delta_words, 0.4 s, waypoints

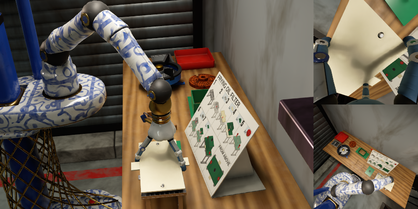R -27 806 1087, -1 100 2, 98 0 20, 142, tips 0 -88 142, 81 47 138, -81 47 138. Base. Camera 939, -3 49 87, 100 6 0

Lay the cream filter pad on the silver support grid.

R down 8t499509504i480495508m524490510 B500500500
